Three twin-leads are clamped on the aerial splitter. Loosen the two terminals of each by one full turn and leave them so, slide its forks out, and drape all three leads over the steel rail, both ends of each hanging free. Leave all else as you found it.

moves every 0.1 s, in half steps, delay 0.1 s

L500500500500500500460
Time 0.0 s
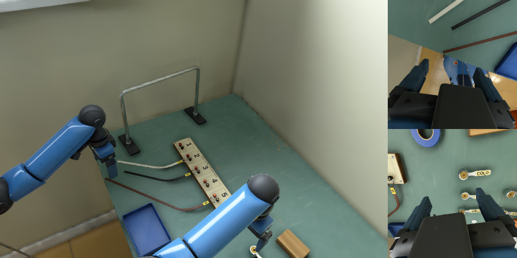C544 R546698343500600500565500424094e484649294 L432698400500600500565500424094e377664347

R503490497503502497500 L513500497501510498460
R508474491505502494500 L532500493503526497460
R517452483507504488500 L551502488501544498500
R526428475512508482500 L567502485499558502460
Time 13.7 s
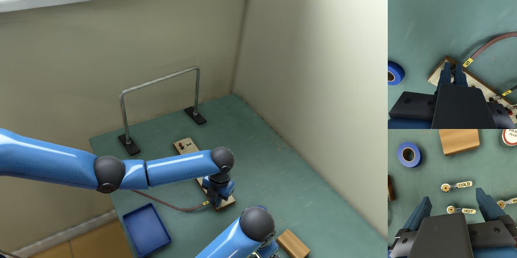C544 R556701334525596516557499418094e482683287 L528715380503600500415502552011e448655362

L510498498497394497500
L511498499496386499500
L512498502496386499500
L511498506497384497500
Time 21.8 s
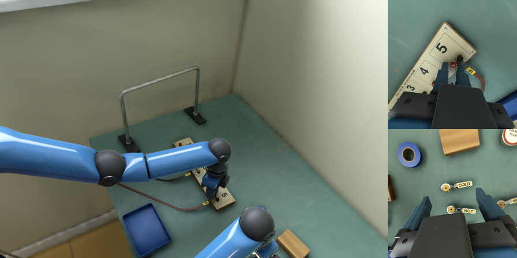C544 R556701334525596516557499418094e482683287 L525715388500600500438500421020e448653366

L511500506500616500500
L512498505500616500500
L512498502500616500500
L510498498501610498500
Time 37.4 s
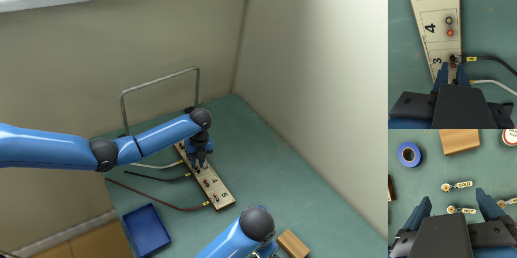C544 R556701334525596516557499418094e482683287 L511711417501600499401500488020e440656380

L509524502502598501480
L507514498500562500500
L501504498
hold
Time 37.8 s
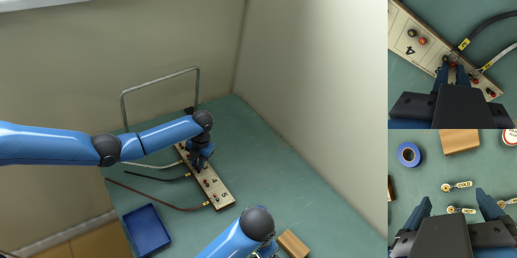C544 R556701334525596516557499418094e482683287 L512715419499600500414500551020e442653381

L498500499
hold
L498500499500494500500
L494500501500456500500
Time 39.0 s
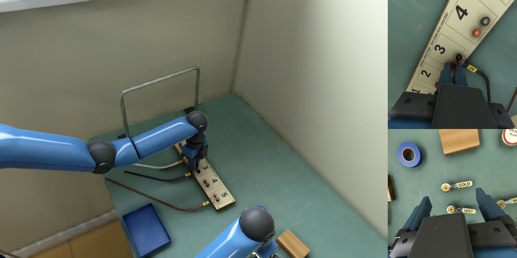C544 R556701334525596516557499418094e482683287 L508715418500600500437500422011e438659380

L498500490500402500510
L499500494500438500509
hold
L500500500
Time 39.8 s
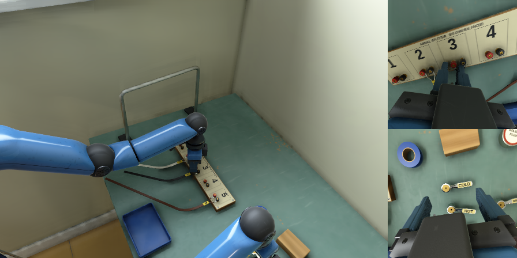C544 R556701334525596516557499418094e482683287 L508715416500600500501500400020e437661378

L501498508500590500500
L504498511500612500500
L507500511500614500500
L509498508500616500500
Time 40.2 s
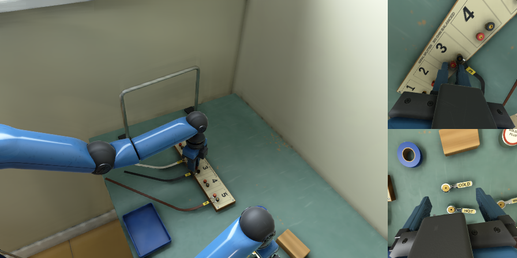C544 R556701334525596516557499418094e482683287 L509715418500600500438500421020e438659379

L509498505500616500500
L510498503500616500500
L512498502500616500500
L511500499500610500500
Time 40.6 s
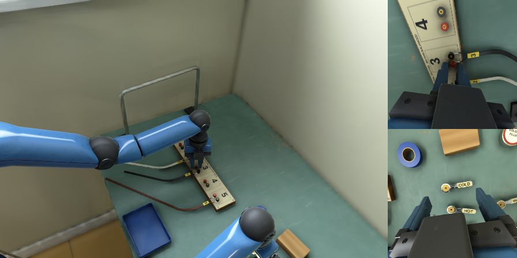C544 R556701334525596516557499418094e482683287 L511715419500600500400500499020e440655381

L510500498501598498480
L505500497500560500500
L501500498500522500500
L500498500
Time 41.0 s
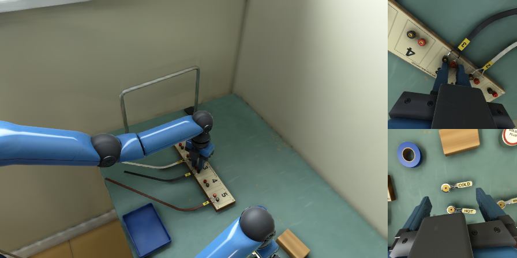C544 R556701334525596516557499418094e482683287 L512715419500600500415500553020e442653381

hold
hold
L497498500500494500500
L494498501500454500500
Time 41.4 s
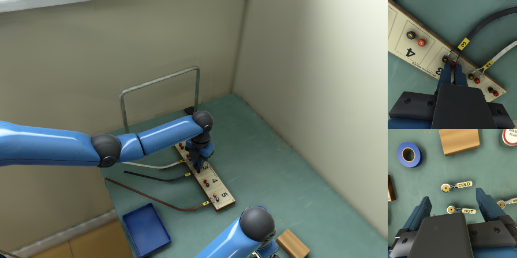C544 R556701334525596516557499418094e482683287 L513715419500600500416500554011e442653381

L490498502500410500500
L489498501500390500500
L487498500500386500500
L488498495500384500500
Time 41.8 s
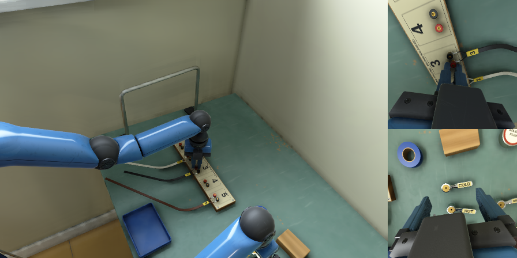C544 R556701334525596516557499418094e482683287 L511715419500600500401500490011e441655381

L489498494500384500500
L491498492500384500500
L492498491500384500500
L495498491500390500500
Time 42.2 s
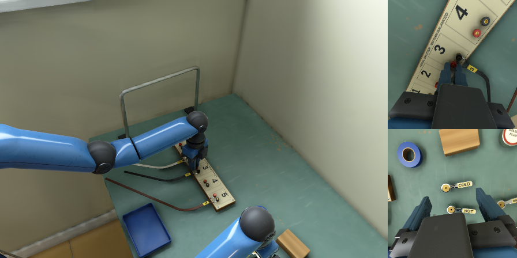C544 R556701334525596516557499418094e482683287 L509715418500600500437500422011e438659379

L498500490500402500510
L499500494498440499509
L500500497498478499500
hold
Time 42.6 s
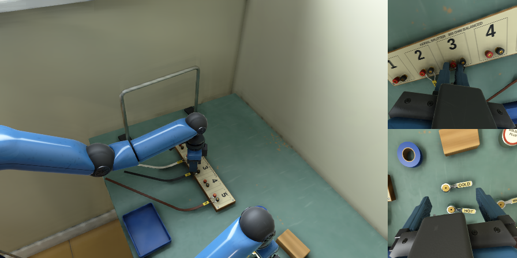C544 R556701334525596516557499418094e482683287 L508715416500600500501500400020e437661378

L500500500500506500500
L501498506500546500500
L501498508500590500500
L502500510500610500500
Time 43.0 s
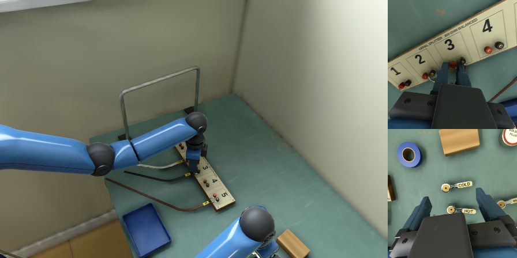C544 R556701334525596516557499418094e482683287 L508715417500600500478500403020e437660379

L505500509500616500500
L509498508500616500500
L511498506500616500500
L510500503500616500500
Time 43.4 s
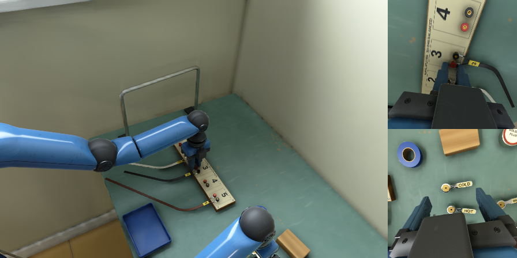C544 R556701334525596516557499418094e482683287 L509715419500600500410500455020e439657380

L512498502501616498500
L511498499501610498500
L510498498500598500480
L505500497500560500500
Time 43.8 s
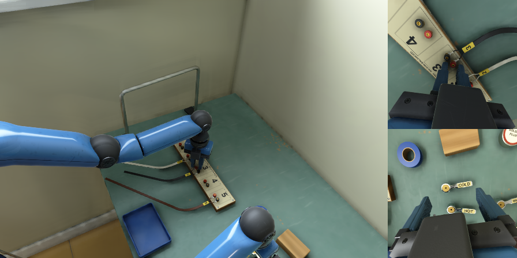C544 R556701334525596516557499418094e482683287 L512715419500600500408500538020e441654381

L501500498500522500500
hold
L497500500500494500500
L494500501500454500500
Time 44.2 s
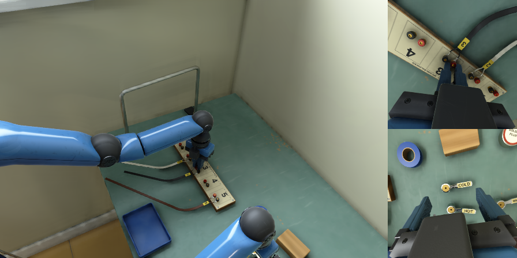C544 R556701334525596516557499418094e482683287 L513715419500600500416500554011e442653381

L490500502500410500500
L489500501500390500500
L487500500500384500500
L487500497500384500500
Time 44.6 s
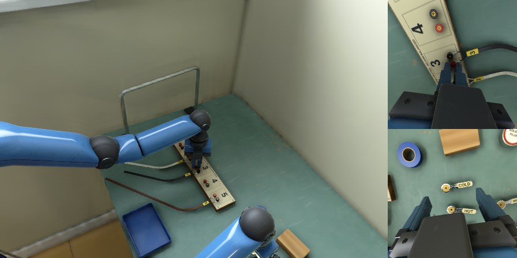C544 R556701334525596516557499418094e482683287 L511715419500600500400500501011e441655381

L489500494500384500500
L491500492500384500500
L492500491500386500500
L495500491500392500500
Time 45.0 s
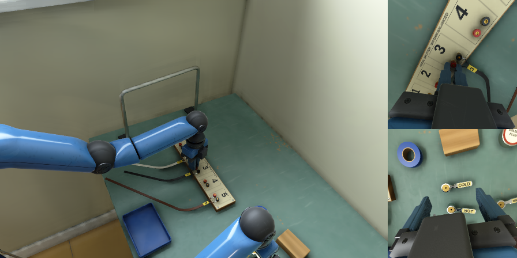C544 R556701334525596516557499418094e482683287 L508715418501600500446500416011e438659380

L498500490499402502510
L499500494499438502500
L500500497500478500500
L500500500
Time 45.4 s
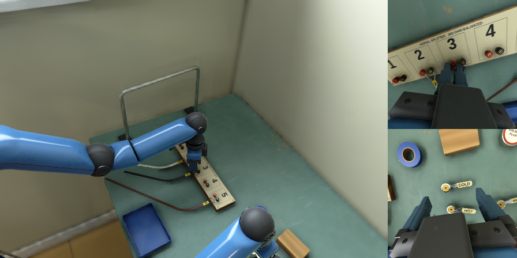C544 R556701334525596516557499418094e482683287 L508715416500600500501500400017e437660378

hold
hold
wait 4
L501500498
hold
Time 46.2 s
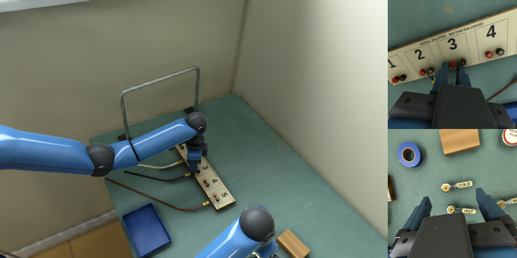C544 R556701334525596516557499418094e482683287 L508715416500600500502500400021e437661378

hold
hold
L499486504500540500500
L501474508500582500500
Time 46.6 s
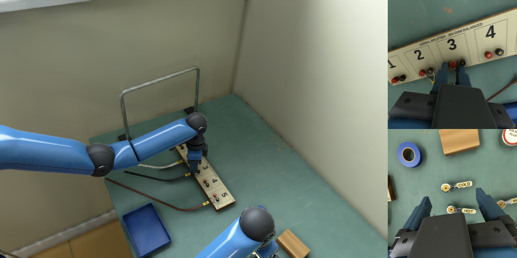C544 R556701334525596516557499418094e482683287 L508715416500600500497500400021e437661378

L501476514500596500500
L502486517500596500500
L500492518500596500500
L496498520500596500500
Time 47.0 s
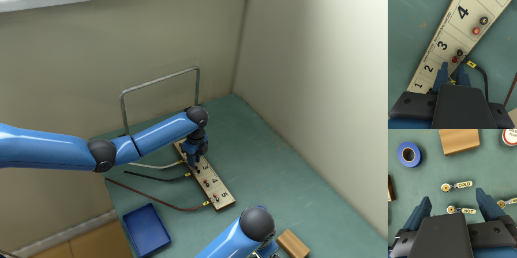C544 R556701334525596516557499418094e482683287 L508711419500600500431500427021e438658380

L490500518500596500500
L486500514501596498500
L481504510501596498500
L482508509500594500500
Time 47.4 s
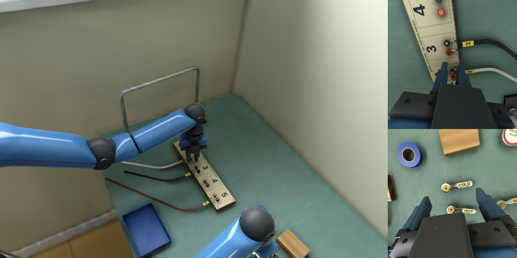C544 R556701334525596516557499418094e482683287 L507711423500600500401500483021e438658382

L486518507500588500500
L492524504500578500500
L494516501500548500500
hold
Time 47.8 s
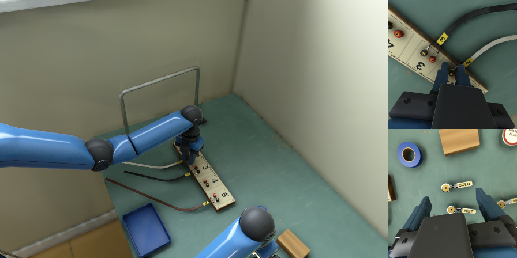C544 R556701334525596516557499418094e482683287 L504715424500600499412500548021e436660383

hold
hold
L500500500500500500479
hold
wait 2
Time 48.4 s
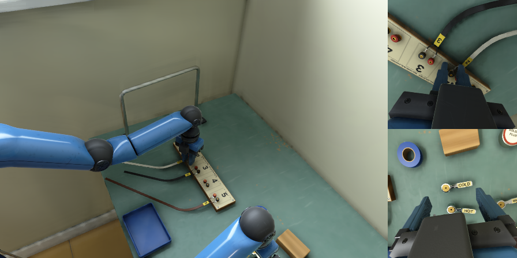C544 R556701334525596516557499418094e482683287 L503715424500600499416500555021e435660382

hold
hold
L503500497500474500500
L508500496500426500500
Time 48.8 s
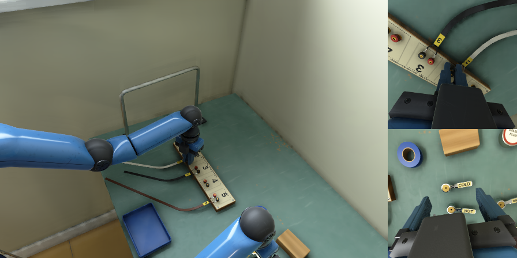C544 R556701334525596516557499418094e482683287 L503715424500600499416500554011e435660383

L511500496500396500500
L511500499500386500500
L512500502500384500500
L512500505500384500500
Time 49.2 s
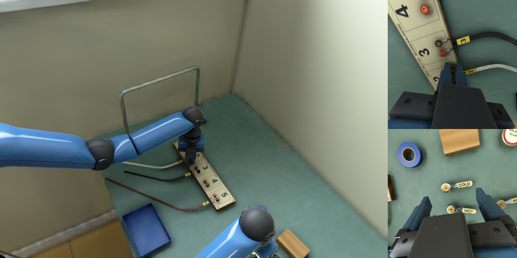C544 R556701334525596516557499418094e482683287 L505715424500600500401500487011e437658383

L511500506500384500500
L508500509500384500500
L505500509500388500500
L502500510500396500500
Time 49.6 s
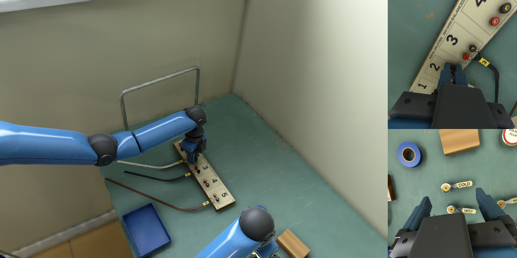C544 R556701334525596516557499418094e482683287 L507715425500600500448500415011e439655384

L502500507500422500510
L500500503500464500509
hold
hold
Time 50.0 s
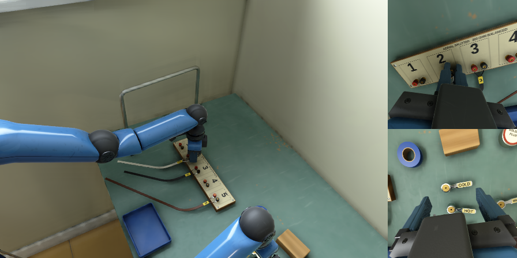C544 R556701334525596516557499418094e482683287 L508715427500600500501500400011e440653385

hold
hold
L500498497500526500500
L498500493500574500500
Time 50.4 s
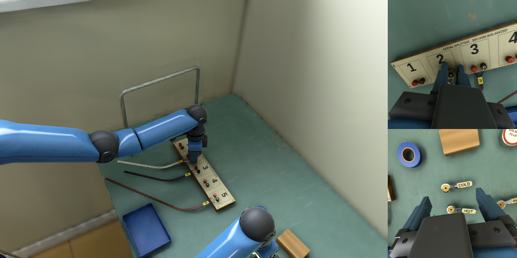C544 R556701334525596516557499418094e482683287 L508715427500600500502500400020e440653385

L496500489500606500500
L493500489500614500500
L492498491500616500500
L491500492500616500500
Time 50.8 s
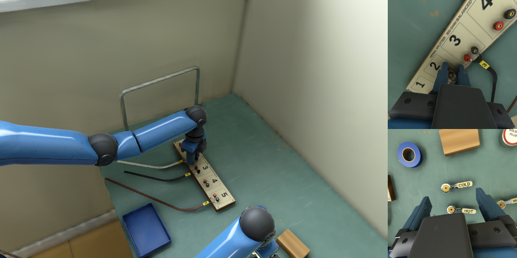C544 R556701334525596516557499418094e482683287 L507715425500600500437500423020e439656384

L488500495500616500500
L488498498500616500500
L489500501500612500500
L490500502500604500500
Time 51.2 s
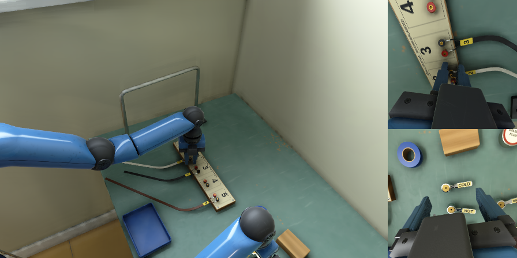C544 R556701334525596516557499418094e482683287 L505715424500600500400500502020e437659382

L493498502500576500480
L496498502500536500500
L497500500
hold
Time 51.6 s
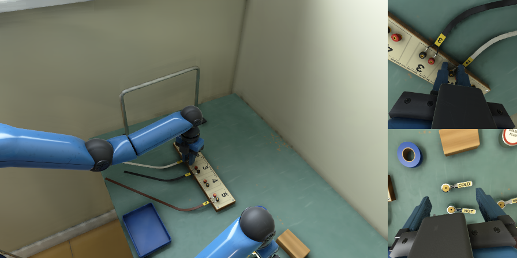C544 R556701334525596516557499418094e482683287 L503715424500600500416500555020e436660382

hold
hold
L504500498500474500500
L508500496500426500500
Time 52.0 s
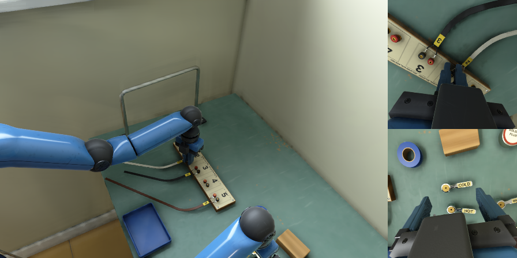C544 R556701334525596516557499418094e482683287 L503715424500600500416500555011e435660382

L511500496500394500500
L511500499500386500500
L512500502500384500500
L512500505500384500500
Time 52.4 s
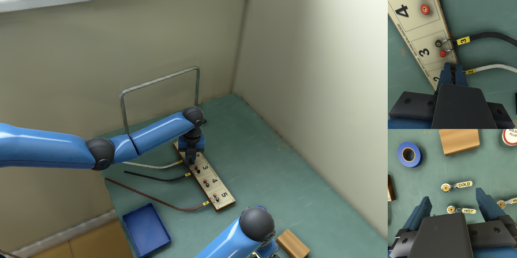C544 R556701334525596516557499418094e482683287 L505715424500600500401500487011e437658382

L511500506500384500500
L508500509500386500500
L505500509500388500500
L502500510500394500500
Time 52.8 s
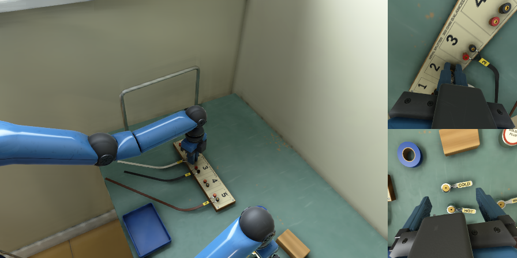C544 R556701334525596516557499418094e482683287 L507715425500600500439500421011e439655384

L502500507500422500510
L500500503500464500509
hold
hold
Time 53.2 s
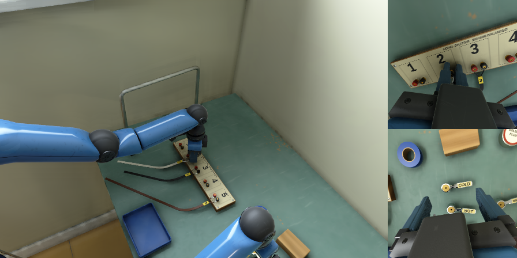C544 R556701334525596516557499418094e482683287 L508715427500600500502500400019e440653385

L500498497501528498500
L498498493500574500500
L496500489500606500500
L493500489500616500500
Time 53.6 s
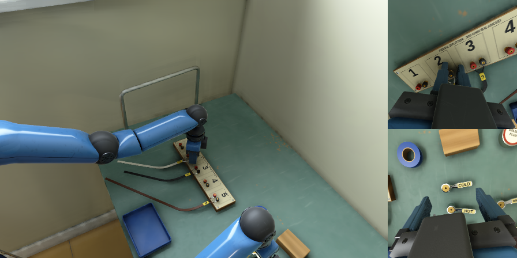C544 R556701334525596516557499418094e482683287 L508715426500600500476500403020e440654384

L492500491500616500500
L491498492500616500500
L488500495500616500500
L488500498500616500500
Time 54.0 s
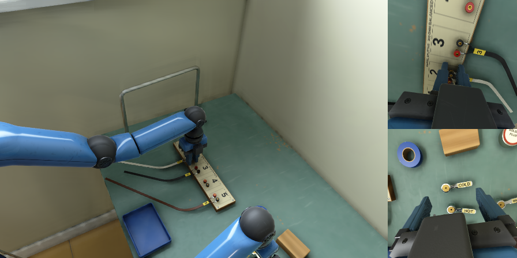C544 R556701334525596516557499418094e482683287 L506715424500600500409500458020e438657383

L487500500500612500500
L489500501500604500500
L493498502500576500480
L496498502500536500500
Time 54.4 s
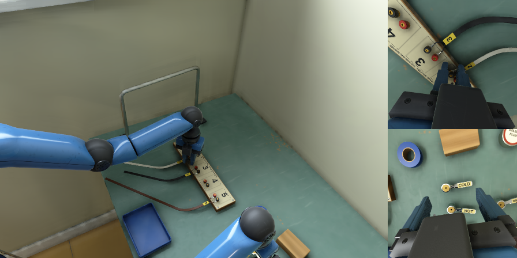C544 R556701334525596516557499418094e482683287 L504715424500600500409500541020e436660382

hold
L500500500
hold
hold
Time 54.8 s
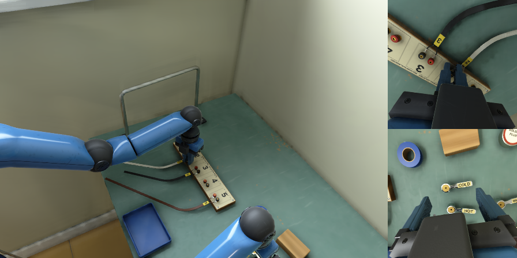C544 R556701334525596516557499418094e482683287 L503715424500600500416500555011e435660382

L504500498500474500500
L508500496500426500500
L511500496500396500500
L511500499500386500500
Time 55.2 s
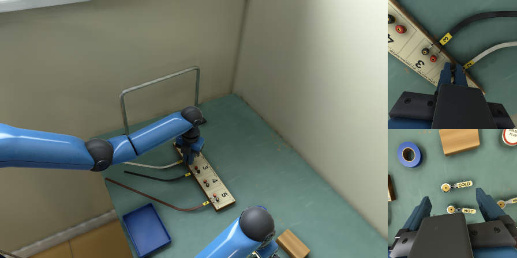C544 R556701334525596516557499418094e482683287 L504715424500600500408500540011e436660382

L512500502500384500500
L512500505500384500500
L511500506500384500500
L508500509500384500500
